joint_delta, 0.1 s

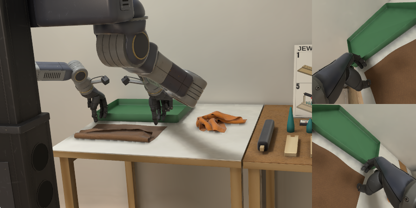R joints 14 60 -70 59 29 -62 46, 662 -74 815, 0 0 -100, 100 -1 0, 44, tips 15 17 124, 23 77 126, 6 76 125, -10 40 66, -21 39 60. L joints 31 70 -90 64 46 -52 45, 664 179 818, 0 0 -100, -100 0 0, 44, tips 15 -17 124, 24 -76 125, 6 -76 126, -10 -40 66, -22 -39 59. Torso joints 549. Base. Camera -895 -644 1281, 91 34 -24, 33 -94 -7

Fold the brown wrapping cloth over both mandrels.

R496496500490498509500500t500500500r500500500l500500500 L498494499493496506500500t500500500m500500500r500500500l501500500 B500500500
